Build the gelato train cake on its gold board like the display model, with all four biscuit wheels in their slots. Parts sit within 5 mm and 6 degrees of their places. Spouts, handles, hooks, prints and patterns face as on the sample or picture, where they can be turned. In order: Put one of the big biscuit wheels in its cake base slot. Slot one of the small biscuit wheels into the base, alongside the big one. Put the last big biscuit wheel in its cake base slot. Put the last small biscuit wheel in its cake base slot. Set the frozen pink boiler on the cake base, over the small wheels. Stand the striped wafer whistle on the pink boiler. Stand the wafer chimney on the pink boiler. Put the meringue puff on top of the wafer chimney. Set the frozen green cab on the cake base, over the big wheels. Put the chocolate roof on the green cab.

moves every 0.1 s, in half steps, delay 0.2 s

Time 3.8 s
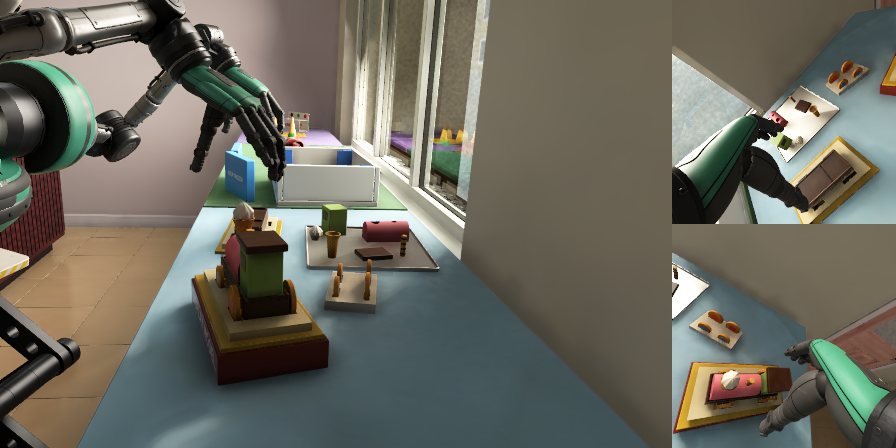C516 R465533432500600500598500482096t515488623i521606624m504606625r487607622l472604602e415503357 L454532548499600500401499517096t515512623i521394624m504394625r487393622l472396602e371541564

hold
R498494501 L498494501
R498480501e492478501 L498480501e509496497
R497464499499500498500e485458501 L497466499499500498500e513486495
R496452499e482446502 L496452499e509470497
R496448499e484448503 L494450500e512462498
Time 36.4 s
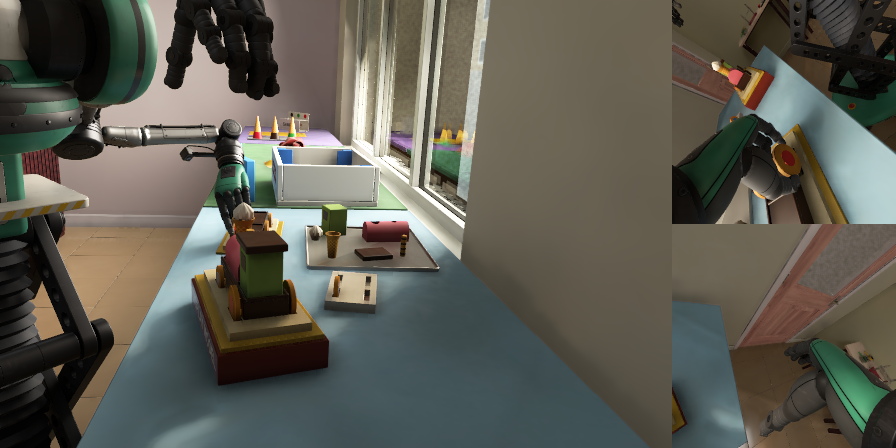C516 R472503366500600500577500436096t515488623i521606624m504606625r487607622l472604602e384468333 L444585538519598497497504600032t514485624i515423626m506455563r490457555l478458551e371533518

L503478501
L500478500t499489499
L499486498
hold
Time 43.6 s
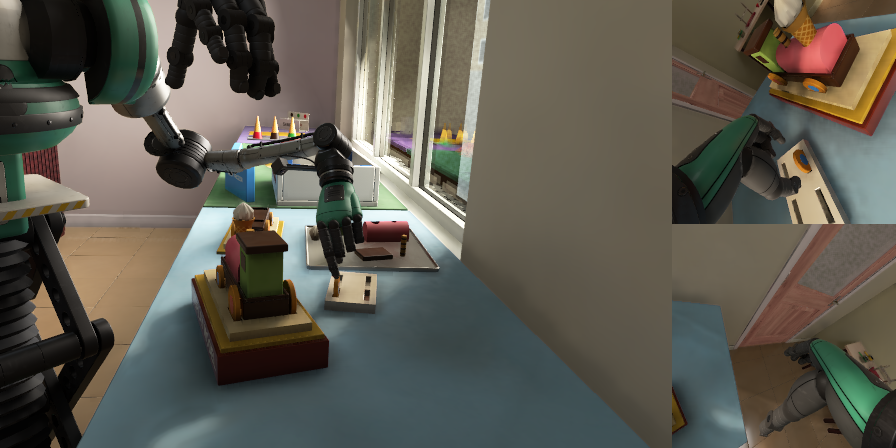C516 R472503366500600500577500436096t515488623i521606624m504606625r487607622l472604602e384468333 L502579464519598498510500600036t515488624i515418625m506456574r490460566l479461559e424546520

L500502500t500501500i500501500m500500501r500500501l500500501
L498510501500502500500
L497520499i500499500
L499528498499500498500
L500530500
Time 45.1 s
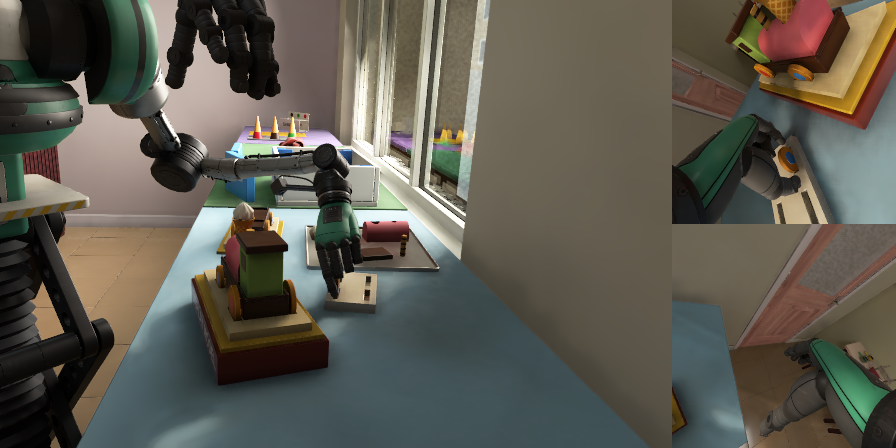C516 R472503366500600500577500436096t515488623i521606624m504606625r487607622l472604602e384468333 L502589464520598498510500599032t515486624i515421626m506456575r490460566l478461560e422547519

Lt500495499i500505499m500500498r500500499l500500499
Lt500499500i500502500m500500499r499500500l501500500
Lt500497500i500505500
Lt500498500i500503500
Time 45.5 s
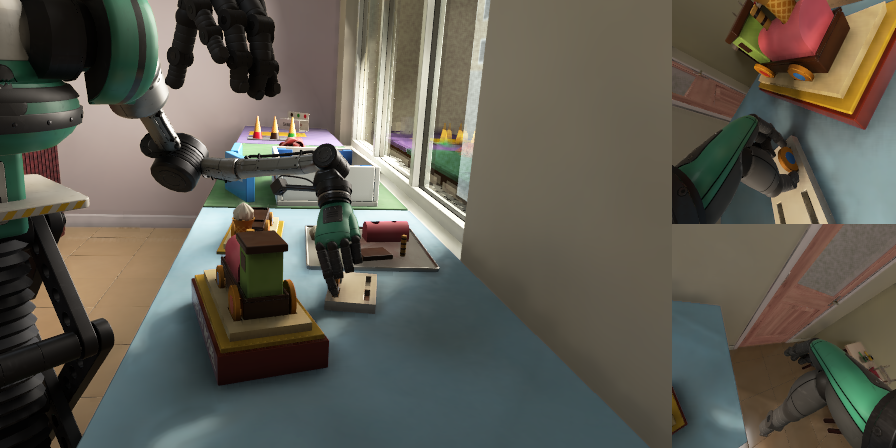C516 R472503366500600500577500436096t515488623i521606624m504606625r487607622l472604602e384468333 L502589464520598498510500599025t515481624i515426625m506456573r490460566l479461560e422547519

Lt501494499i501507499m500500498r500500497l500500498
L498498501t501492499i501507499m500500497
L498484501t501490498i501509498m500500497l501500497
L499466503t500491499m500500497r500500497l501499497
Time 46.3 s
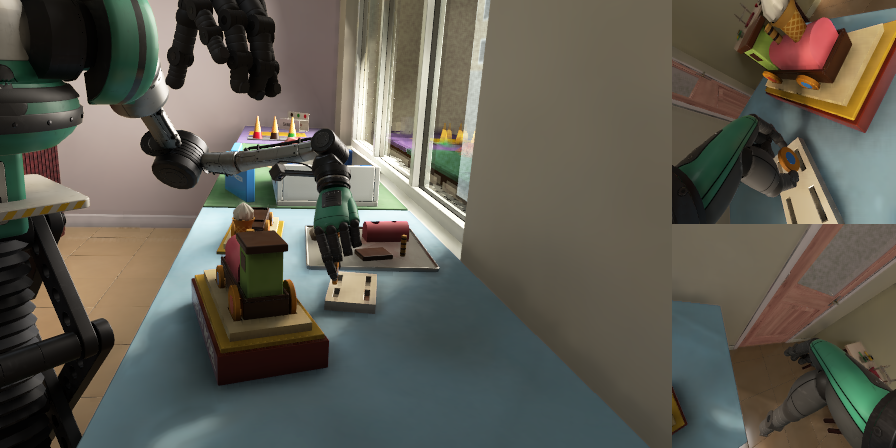C516 R472503366500600500577500436096t515488623i521606624m504606625r487607622l472604602e384468333 L499577469520598498510500600023t515480624i515428625m506456568r490460561l479460555e421545522

L451470585501496502500m500500497r500499497l500499498
L450480587
L450488587503498501500m500500497l500499498
L449492590502496499500
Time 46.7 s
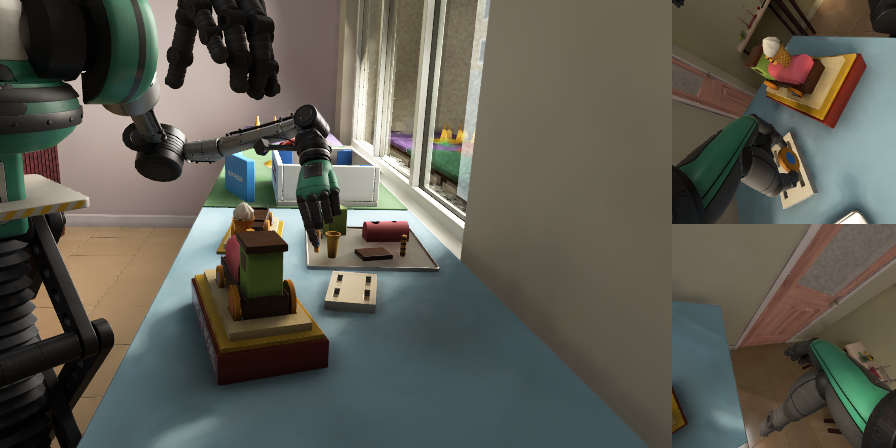C516 R472503366500600500577500436096t515488623i521606624m504606625r487607622l472604602e384468333 L489571487520598498507500600023t515480624i515428625m506456565r490459558l478459553e408543525

L449496590500496500500m500499498r500499499l500499498
L449498590501496502500
L449500590
L449500590501498502500r500499499
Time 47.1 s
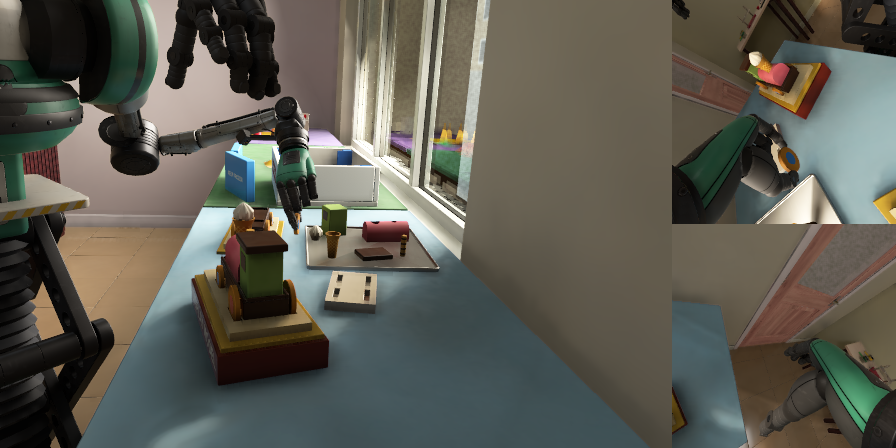C516 R472503366500600500577500436096t515488623i521606624m504606625r487607622l472604602e384468333 L478570507521598499504500600023t515480624i515428625m506455562r490459557l478458551e395540525

L449500590501496502500
L448500588
L448502588500498500500
L449502590500496500500
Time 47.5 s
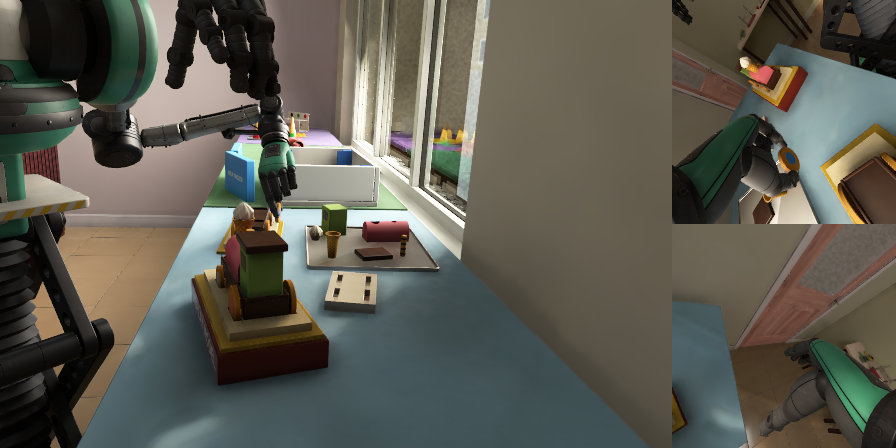C516 R472503366500600500577500436096t515488623i521606624m504606625r487607622l472604602e384468333 L468570524520598499503500600023t515480624i515428625m506455562r490458556l478458550e386537525

L449502590503496501500
L450502587503496501500
L450504587
L450506587501498502500
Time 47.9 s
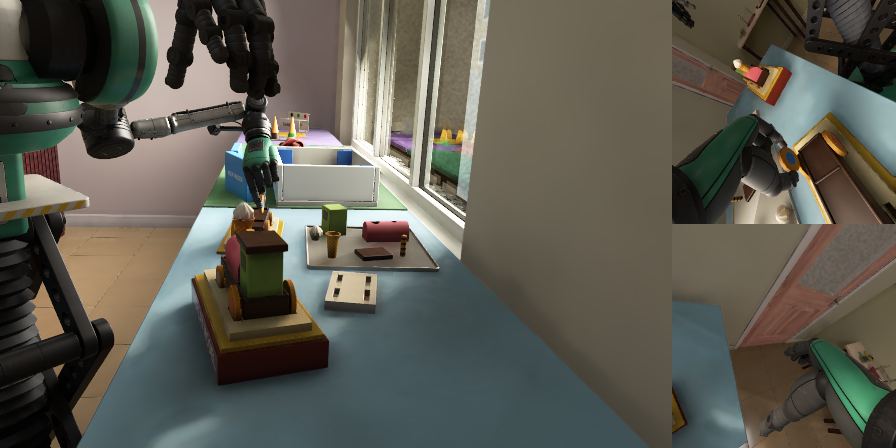C516 R472503366500600500577500436096t515488623i521606624m504606625r487607622l472604602e384468333 L457570544521598500500500600023t515480624i515428625m506455562r490458556l478458550e382532526

L453508582501498502500
L458512574503496501500
L469516557
L479518537
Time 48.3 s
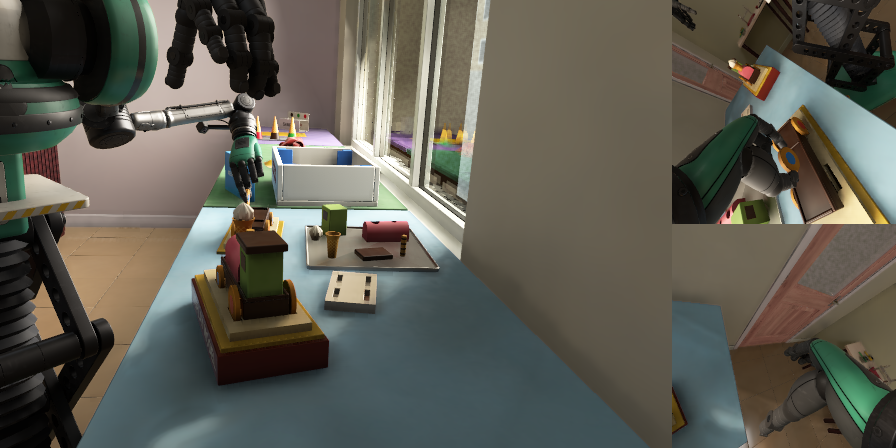C516 R472503366500600500577500436096t515488623i521606624m504606625r487607622l472604602e384468333 L447572562520598500498500600023t515480624i515428625m506455562r490458556l478458550e382528530

L490512519
hold
hold
L499500498
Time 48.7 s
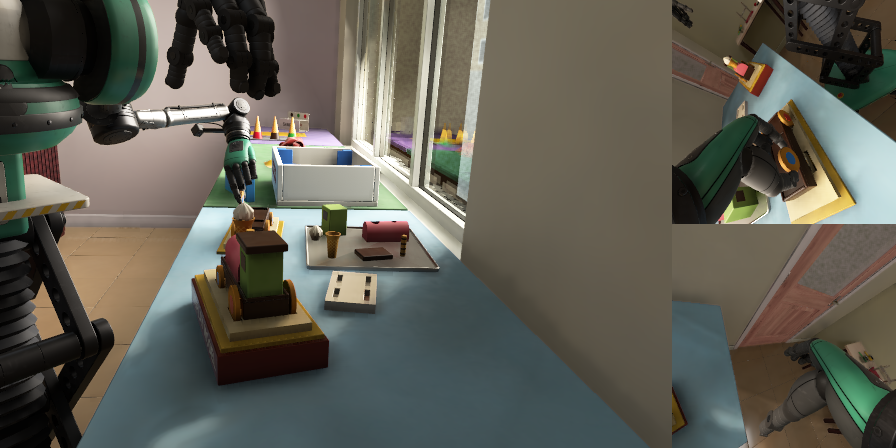C516 R472503366500600500577500436096t515488623i521606624m504606625r487607622l472604602e384468333 L444575567520598501497500600023t515480624i515428625m506455562r490458556l478458550e384527531

L499504498
L499516498499498498500
L499528498499496498500
L497532499t501490498r499499500
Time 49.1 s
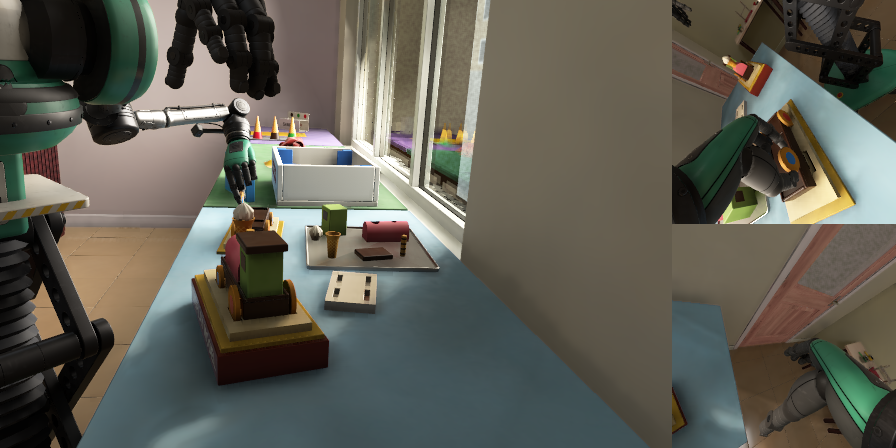C516 R472503366500600500577500436096t515488623i521606624m504606625r487607622l472604602e384468333 L444576567521598501497500600023t515480624i515428625m506455562r490458556l478458550e383527530

L499530498
L499528498499500498500
L500526500
L500524500
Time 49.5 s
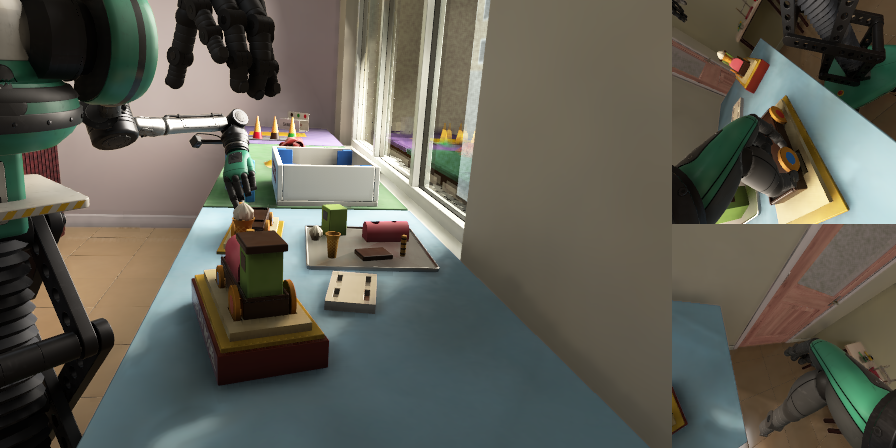C516 R472503366500600500577500436096t515488623i521606624m504606625r487607622l472604602e384468333 L444584566521598501495500600023t515479624i515428625m506455562r489457556l478458550e384530529

L500522500
L500514500
hold
hold
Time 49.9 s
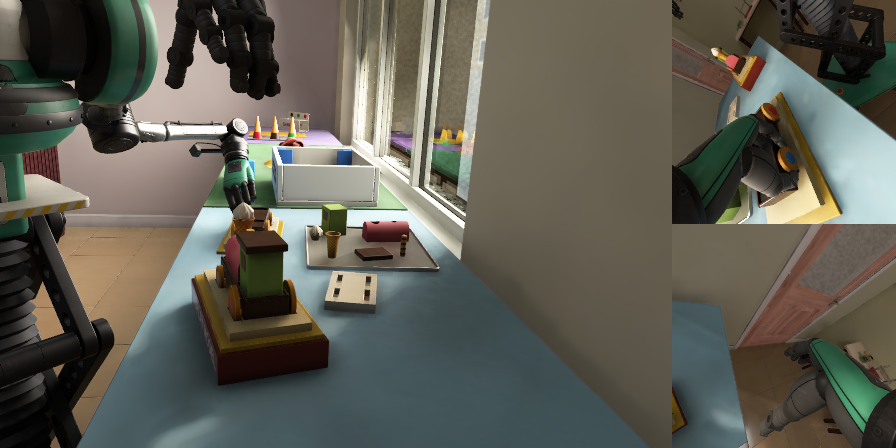C516 R472503366500600500577500436096t515488623i521606624m504606625r487607622l472604602e384468333 L444588566521598501495500600023t515479624i515428625m506455562r489457556l478458550e385531528

Lt501494499i501507499
L500498500t500498500i500502500
Lt500501500i500499500
Lt500501500i500499500
Lt500502500i500498500
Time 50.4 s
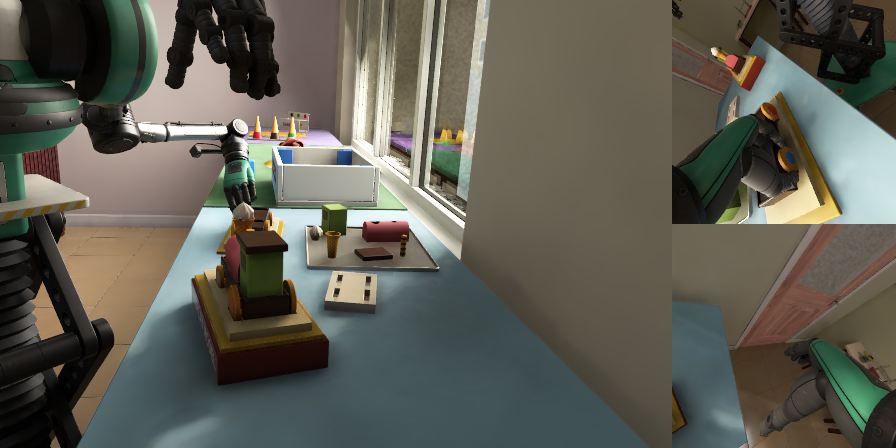C516 R472503366500600500577500436096t515488623i521606624m504606625r487607622l472604602e384468333 L444587566521598501495500600025t515481624i515426625m506455562r489457556l478458550e385531528

Lt500502500i500498500
Lt500506500i500494500m500500502r500501501l500501501
L500496500t500510500i500490500m500501506r500500503l501503503
L500484500m500502507r500501504l500501504
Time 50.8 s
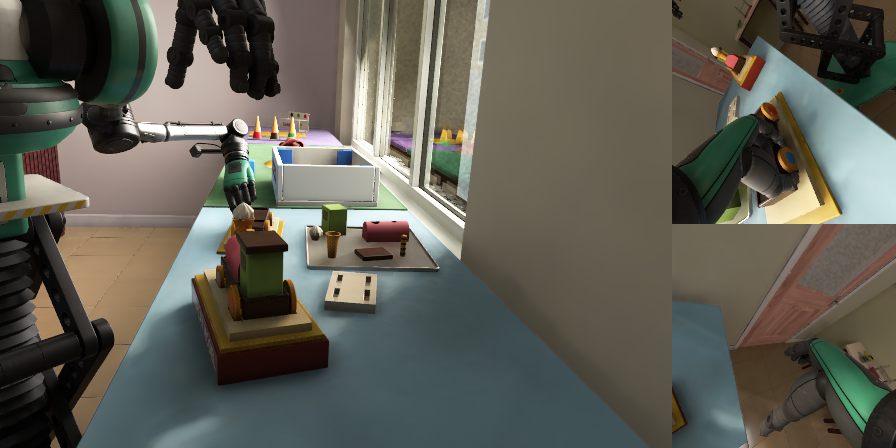C516 R472503366500600500577500436096t515488623i521606624m504606625r487607622l472604602e384468333 L444587566521598501495500600031t515485624i515422625m506455563r490458557l478459551e385531528

L499470498500498500500t500505500m500501508r501503504l501502504
L501464497500492500500m500500506r500502506l501501505
L504464499500482500500r500501505l501501504
L513466500499472503500m500500502l500500503
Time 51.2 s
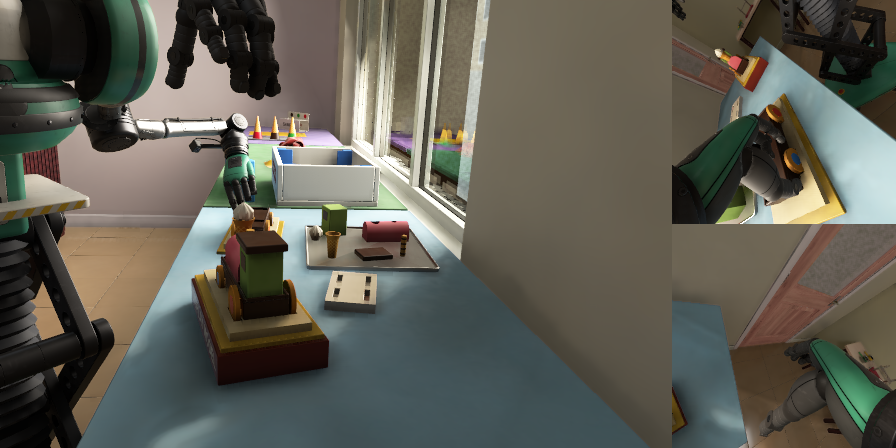C516 R472503366500600500577500436096t515488623i521606624m504606625r487607622l472604602e384468333 L444582566521598502493500600040t515491624i516416625m506457572r490460562l478461556e383530528

L520468497499466503500r500500502l500500502
L528474496499464503500m500500501
L532478495499462503500r500500501
L535482496499462503500
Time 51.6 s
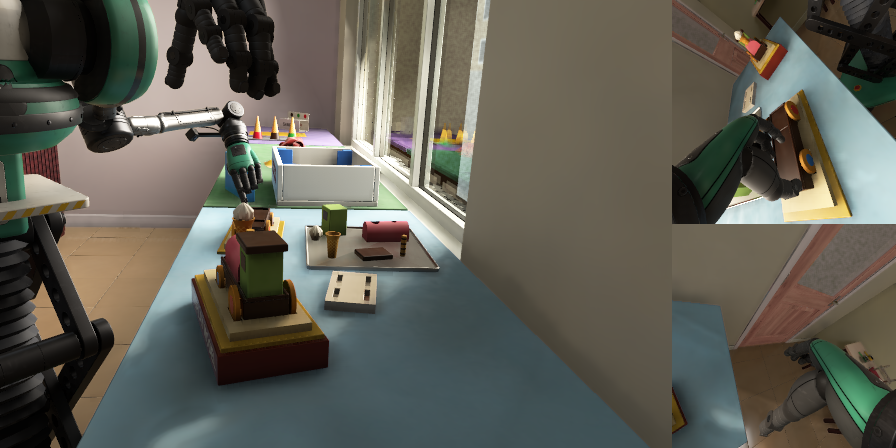C516 R472503366500600500577500436096t515488623i521606624m504606625r487607622l472604602e384468333 L449575566518598507466500594040t515491624i515415625m506457574r490460566l478461559e381531527

L537486496498464501500
L537488496498464501500
L539490495498462501500
L539490495501462502500e497508492
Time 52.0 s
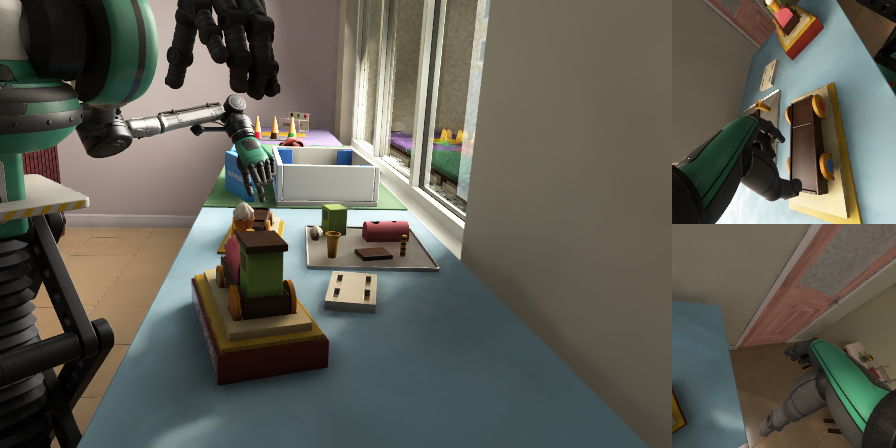C516 R472503366500600500577500436096t515488623i521606624m504606625r487607622l472604602e384468333 L456572565515598510444500583040t515491624i515415625m506457574r490460566l478461559e381533525

L539492495501462502500e498506494
L539494497498462501500
L539494497498464501500
L539494495498464501500
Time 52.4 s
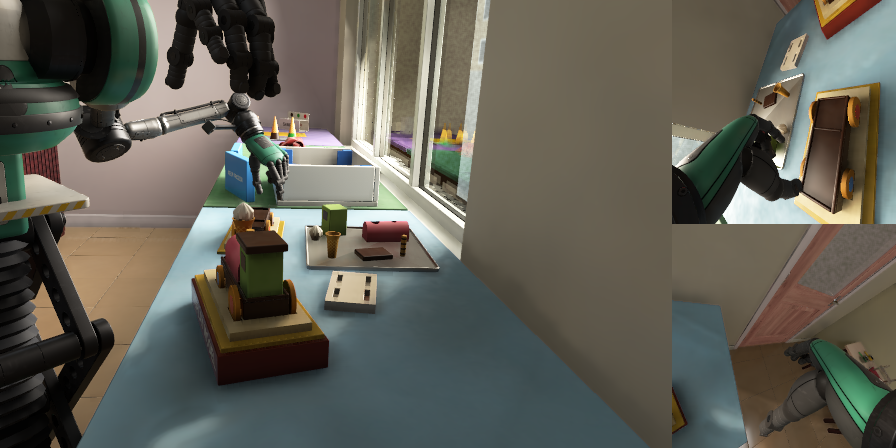C516 R472503366500600500577500436096t515488623i521606624m504606625r487607622l472604602e384468333 L464571564510599513423499563040t515491624i515415625m506457574r490460566l478461559e381535524

L539496495498462501500
L539496497498462501500
L539496497497464499500
L539496497497464499500
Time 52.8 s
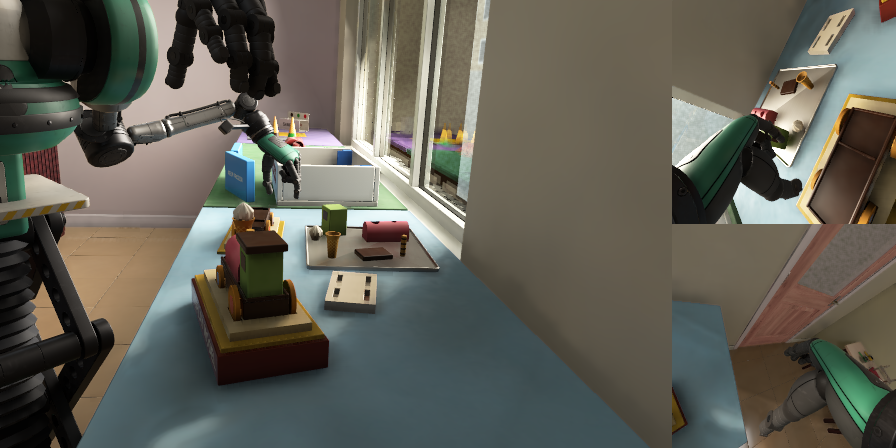C516 R472503366500600500577500436096t515488623i521606624m504606625r487607622l472604602e384468333 L474570563505599513407499536040t515491624i515415625m506457574r490460566l478461559e383537523

L539498495498462501500
L539498495498462501500
L539498497498464501500
L539498497497462499500
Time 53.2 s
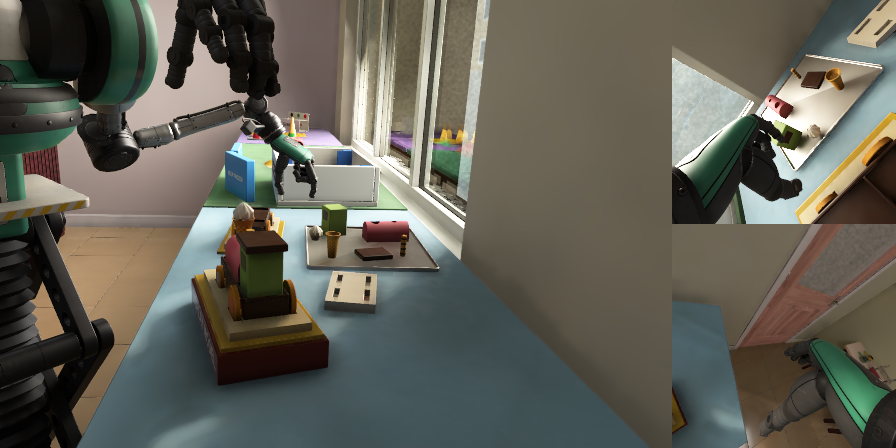C516 R472503366500600500577500436096t515488623i521606624m504606625r487607622l472604602e384468333 L481569562501599512401499512040t515491624i515415625m506457574r490460566l478461559e387540523

L539498497497462499500
L539498497498462501500
L539500495498464501500
L539500497497464499500
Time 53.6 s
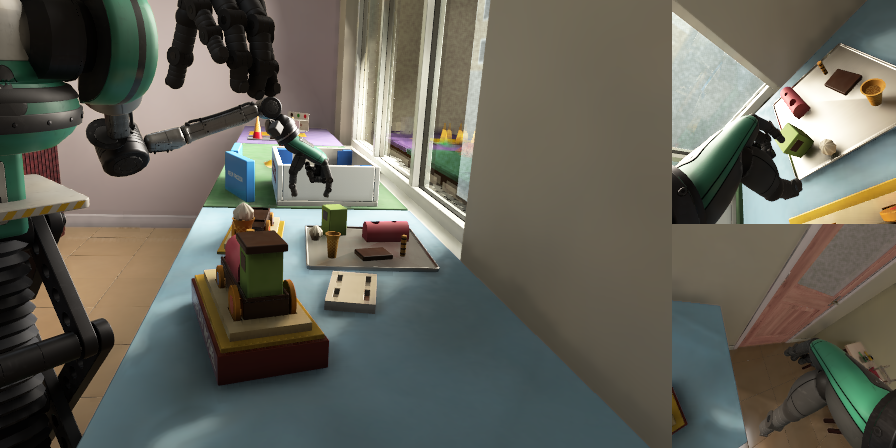C516 R472503366500600500577500436096t515488623i521606624m504606625r487607622l472604602e384468333 L491569562497599510402499481040t515491624i515415625m506457574r490460566l478461559e393542523

L539498497499462498500
L539500497499462498500
L539500497497462499500
L537500498497462499500
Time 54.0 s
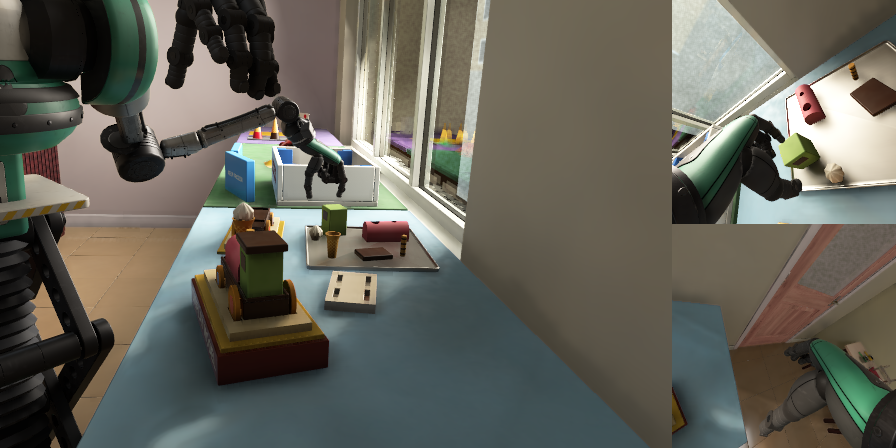C516 R472503366500600500577500436096t515488623i521606624m504606625r487607622l472604602e384468333 L498569561496600508410500457040t515491624i515415625m506457574r490460566l478461559e401544523

L537500496499464498500
L539500497499464498500
L539500497497462499500
L539502497497462499500
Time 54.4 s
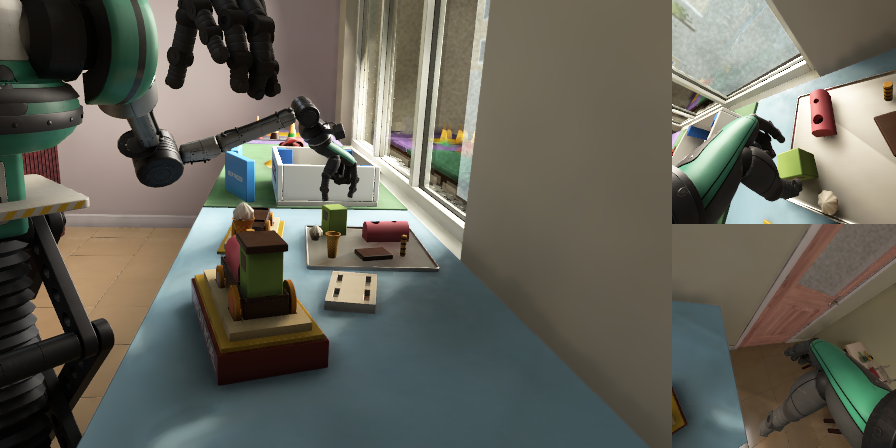C516 R472503366500600500577500436096t515488623i521606624m504606625r487607622l472604602e384468333 L507570560495600505425500434040t515491624i515415625m506457574r490460566l478461559e412546522

L537502498499464498500
L537502496499464498500
L537504496499462498500
L537504498499462498500
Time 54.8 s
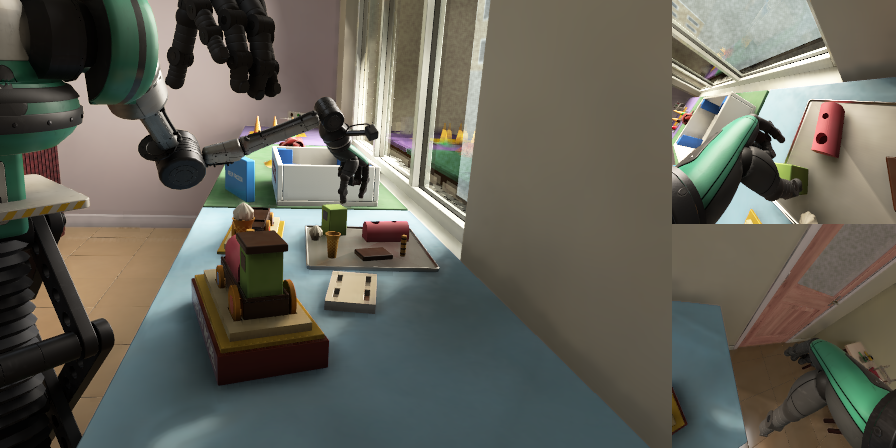C516 R472503366500600500577500436096t515488623i521606624m504606625r487607622l472604602e384468333 L515570559495600503447500415040t515491624i515415625m506457574r490460566l478461559e424546520

L539504497499464498500
L539506495499464496500
L537506496501462496500
L537508498501462497500
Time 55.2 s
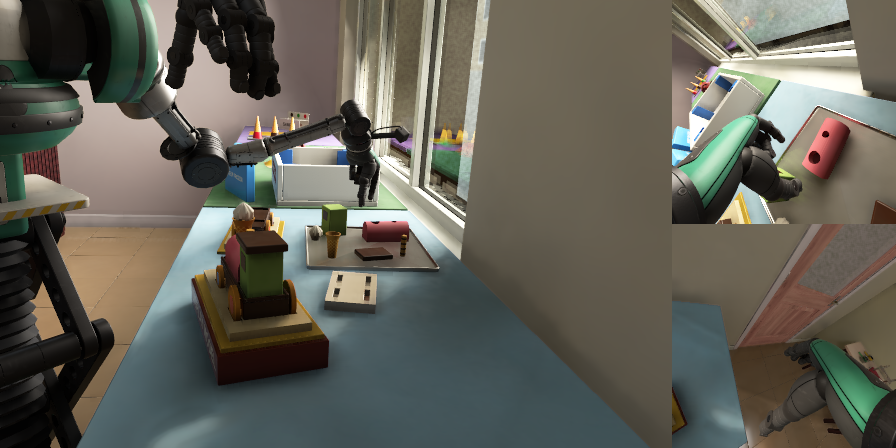C516 R472503366500600500577500436096t515488623i521606624m504606625r487607622l472604602e384468333 L525572558497600501476500403040t515491624i515415625m506457574r490460566l478461559e437544517

L537510498499464498500
L533516497499464498500
L528518496501466497500
L520518497501470497500
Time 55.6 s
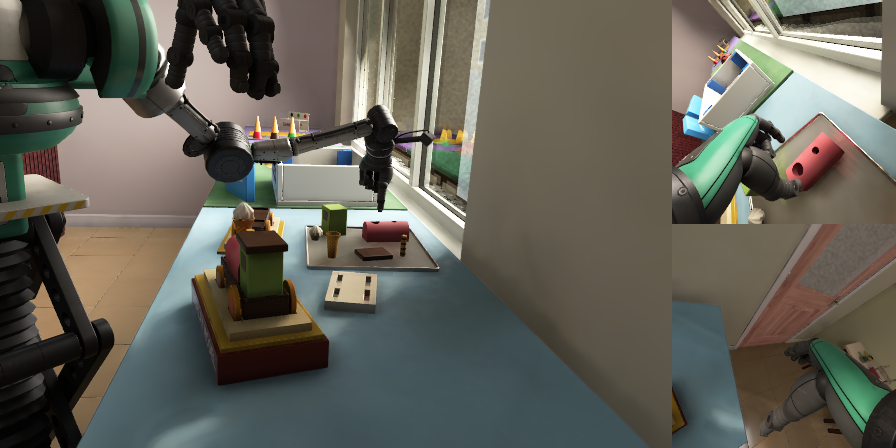C516 R472503366500600500577500436096t515488623i521606624m504606625r487607622l472604602e384468333 L531574558498600500501500400040t515491624i515415625m506457574r490460566l478461559e450539513

L510518499499476498500
L504510501499486498500
hold
hold
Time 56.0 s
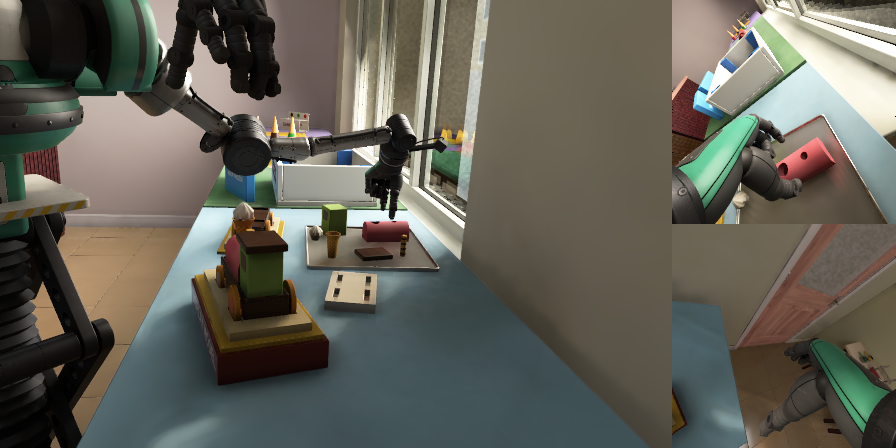C516 R472503366500600500577500436096t515488623i521606624m504606625r487607622l472604602e384468333 L535578557500600500519500402040t515491624i515415625m506457574r490460566l478461559e457535510

hold
Lt500501500i500498500m500500501
Lt500505501i502493501m499499512
Lt500512501i505488501m498491532
Lt500517499i506483499m499462547
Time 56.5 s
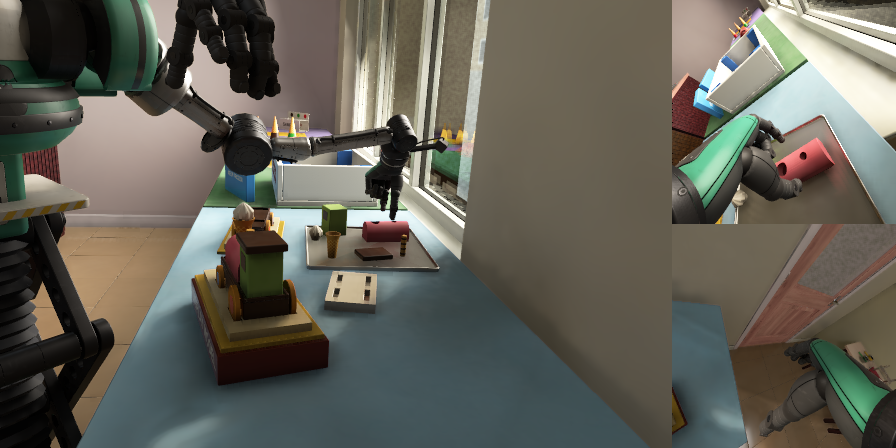C516 R472503366500600500577500436096t515488623i521606624m504606625r487607622l472604602e384468333 L535578557500600500519500402043t515493625i516413626m506457577r490460566l478461559e457535510

Lt500515498i506488499m501440538
Li504492498m502453519
Lm502471502
Lm500489499
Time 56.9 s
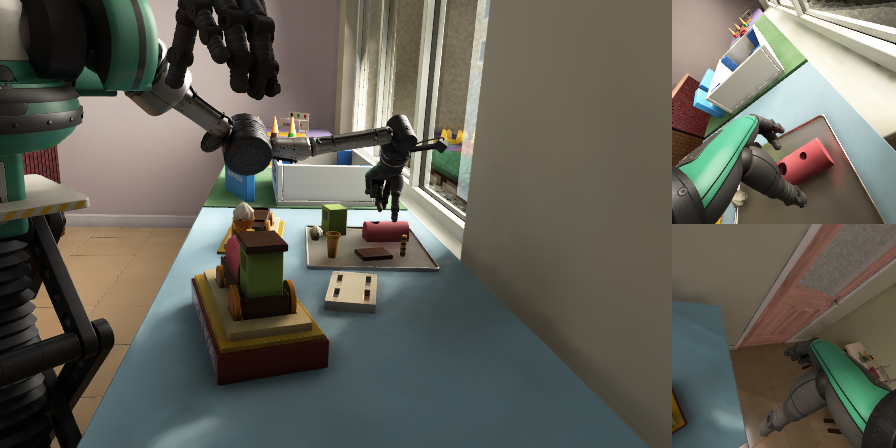C516 R472503366500600500577500436096t515488623i521606624m504606625r487607622l472604602e384468333 L535578557500600500519500402096t515511623i523397625m506402626r490460566l478461559e457535510

hold
L498508501t500496501i501503500m500507500
L498524501500502500500t500490501i501508500m500512500
L498534501t500485501i500508499m500511500e496504501
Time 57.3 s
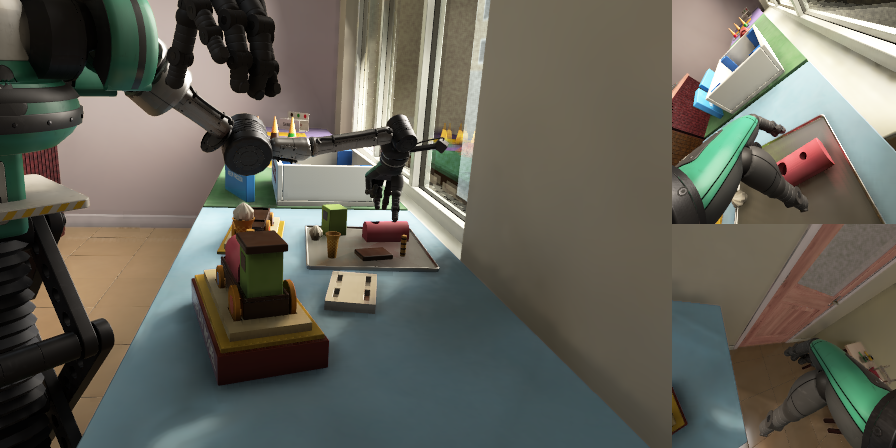C516 R472503366500600500577500436096t515488623i521606624m504606625r487607622l472604602e384468333 L534578557500600500519500402096t515511623i523400626m506396625r490460566l478461559e457535510

L500538500t500487500m500511500e498502501
L500536500t500489500i500506499m500505500
L499534498t500495500m500505500
L500524500t500497500i500505500m500504500
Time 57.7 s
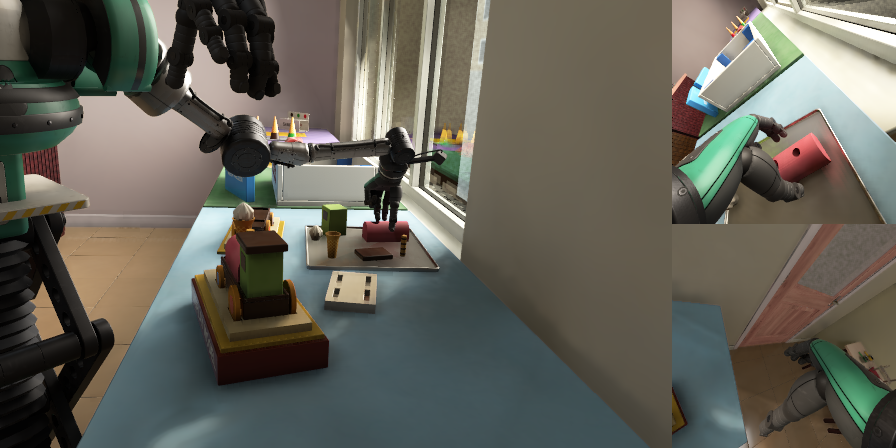C516 R472503366500600500577500436096t515488623i521606624m504606625r487607622l472604602e384468333 L534587557500600500518500402068t515494624i523410625m506411625r490460566l478461559e456536509

Lt500497500i500501500m500502500
Lt500492500i500502500m500503500r500500498l501499498
Lt500499500i500501500m500501500r500500501l501500500
Lt500502500r500500501
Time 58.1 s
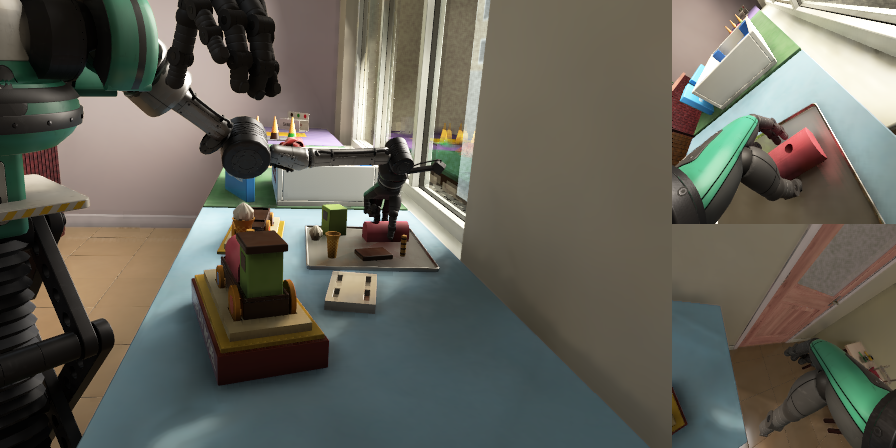C516 R472503366500600500577500436096t515488623i521606624m504606625r487607622l472604602e384468333 L534590557500600500518500402059t515488625i524414625m506414625r490460565l479461558e456537509

Li500501500r500500501l500500501
Lt500498500i500503500m500503500
Lt500491500i500508500m500509500
Lt500489500i500512500m500512500
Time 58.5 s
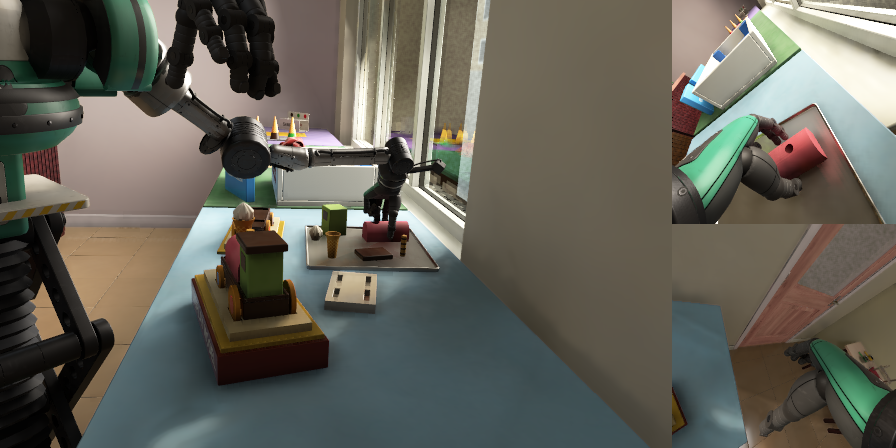C516 R472503366500600500577500436096t515488623i521606624m504606625r487607622l472604602e384468333 L534590557500600500518500402059t515490625i523416625m506416626r490460566l479461559e456537509

Lt500489500i500512500m500512500
Lt500498500i500501500m500501500
Lt501492499i500500499m500501499r500500498l500500498
Lt501486497i499502499m500503498r500500497l501500497
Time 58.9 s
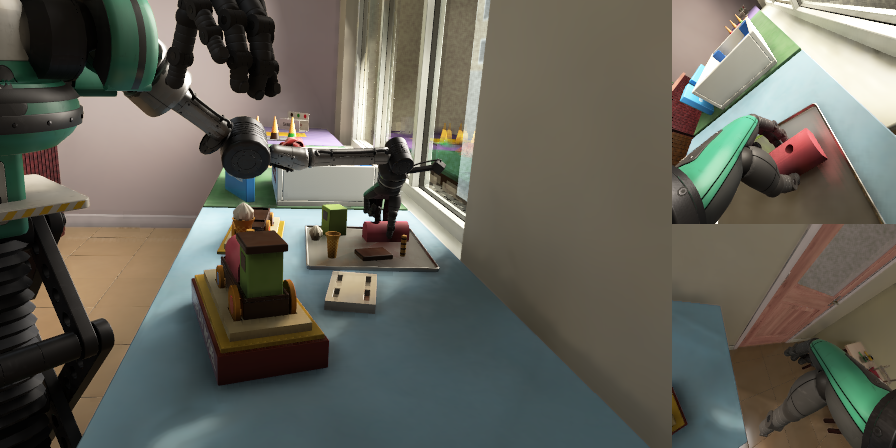C516 R472503366500600500577500436096t515488623i521606624m504606625r487607622l472604602e384468333 L534589558500600500518500402045t515484625i524424626m506424626r490460566l479461559e456537509

Li499505499m500505498
L500498500t500486497i499509499m500509498r500500497l501499497
L500486500500504500500r500500497
L498472501500510500500l500500498
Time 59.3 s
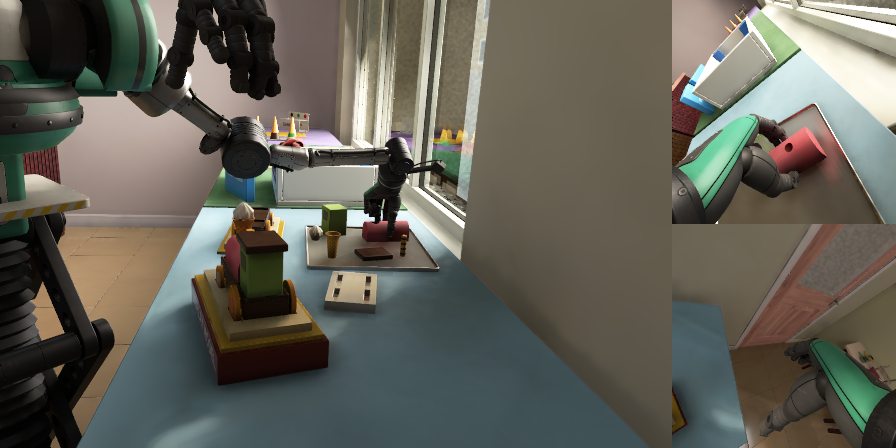C516 R472503366500600500577500436096t515488623i521606624m504606625r487607622l472604602e384468333 L534589557500600500518500402042t515481624i523424625m506424625r490460562l479460556e456537509

L496456499500518500500r500500497l500500498
L489442500500526500500i500507499l500500498
L479436501500532500500
L469436502500536500500t501486498r500499498l500499498
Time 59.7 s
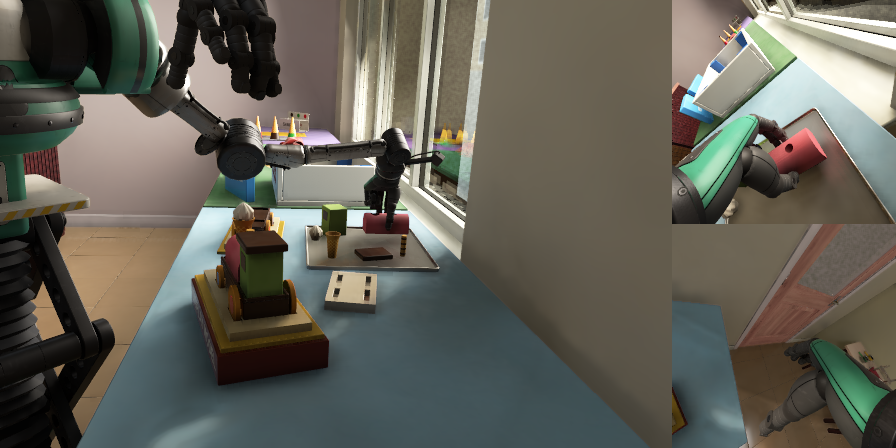C516 R472503366500600500577500436096t515488623i521606624m504606625r487607622l472604602e384468333 L533581557499600500505500400042t515481624i523424625m506424625r490460559l479460553e451539512

L458444502500536500500
L448452501500536500500
L439462502500536500500r500499498l500499499
L435472502498536501500
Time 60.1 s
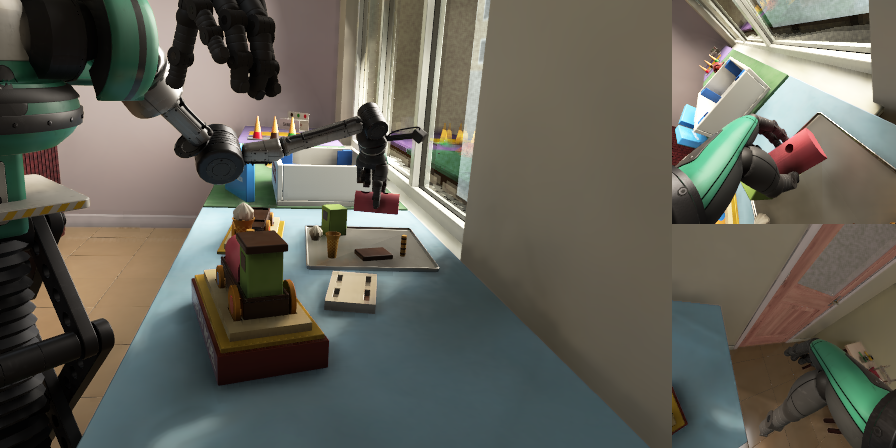C516 R472503366500600500577500436096t515488623i521606624m504606625r487607622l472604602e384468333 L523569558500600500475500403042t515481624i524424625m506424625r490459557l478459552e438543518

L431482503498536501500
L429488504500536500500r499498499e416514508
L429494504500536500500
L429496504501536502500
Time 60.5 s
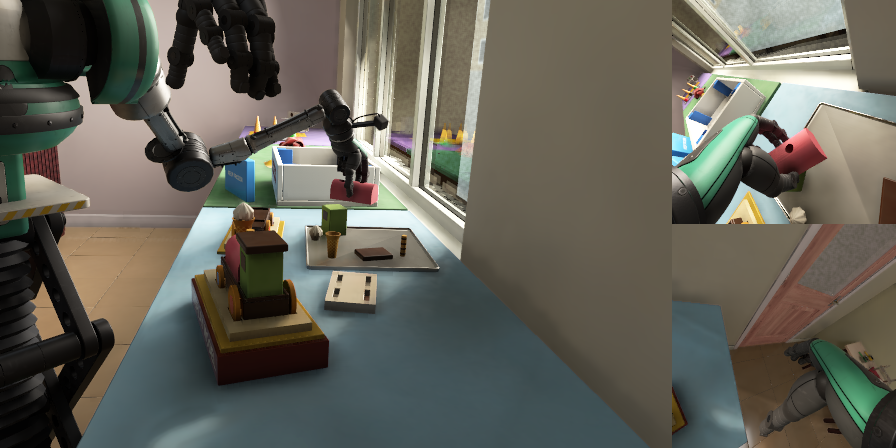C516 R472503366500600500577500436096t515488623i521606624m504606625r487607622l472604602e384468333 L508565559500600500449500414042t515481624i524424625m506424625r490457556l478458551e420547520

L429496504500536500500
L429498504498536501500
L429498504498536501500
L429498504500536500500
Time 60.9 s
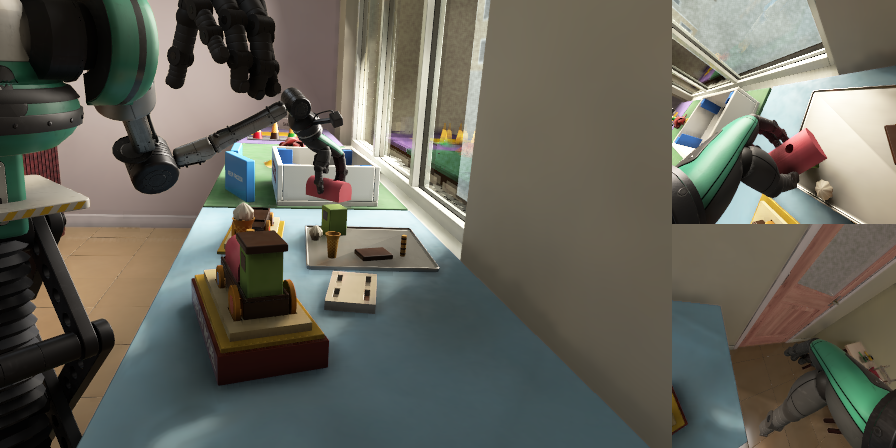C516 R472503366500600500577500436096t515488623i521606624m504606625r487607622l472604602e384468333 L493565560499600500428499431042t515481624i524424625m506424625r489457556l478458551e403549518

L429498504500536500500
L429498504498536501500
L427500504498536501500
L429502504500536500500
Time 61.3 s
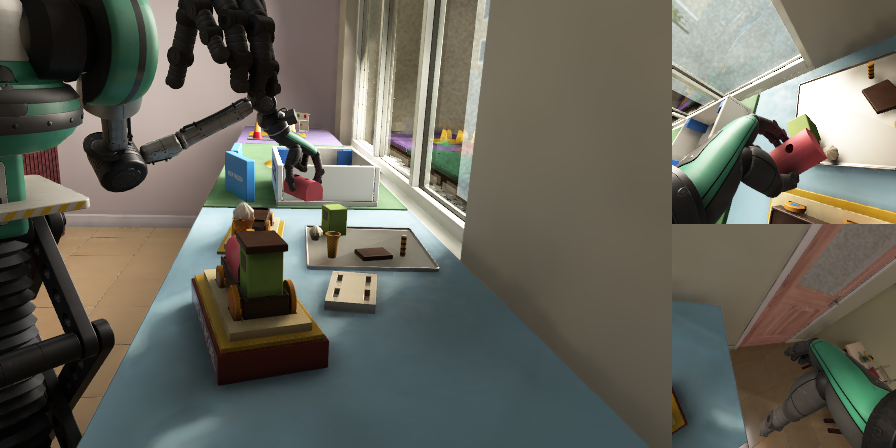C516 R472503366500600500577500436096t515488623i521606624m504606625r487607622l472604602e384468333 L479565561499600499413499450042t515481624i524424625m506424625r489457556l478458551e388547515

L429506504500536500500
L431510503500536500500
L436518504498536501500
L444524503499532503500e479498482
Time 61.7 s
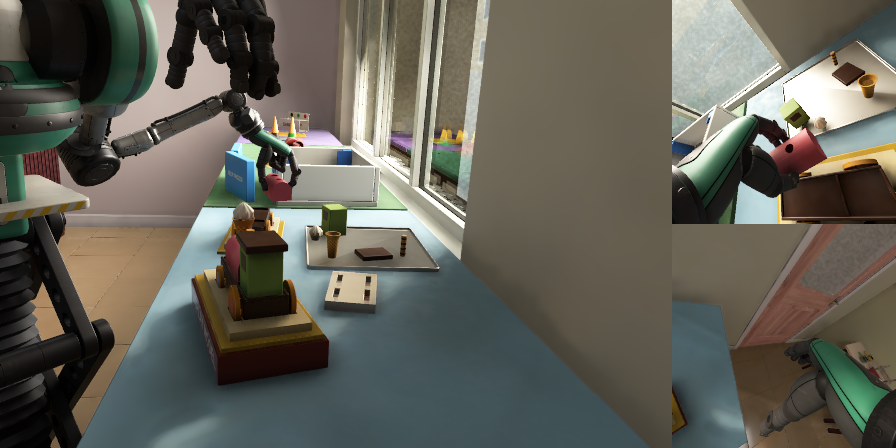C516 R472503366500600500577500436096t515488623i521606624m504606625r487607622l472604602e384468333 L464567562499600500403499476042t515481624i524424625m506424625r489457556l478458551e376544511

L462528501500526500500e502514480
L479528501500520500500e515522482
L494518500e514516493
L500504500
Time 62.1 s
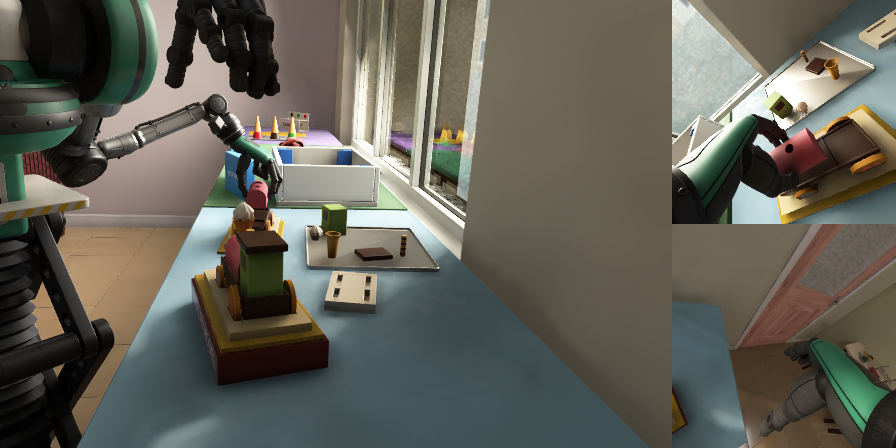C516 R472502366500600500577500436096t515488623i521606624m504606625r487607622l472604602e384468333 L455573562499600499400499496042t515481624i524424625m506424625r489457556l478458551e375546507

hold
hold
L500498500500502500500
L500498500
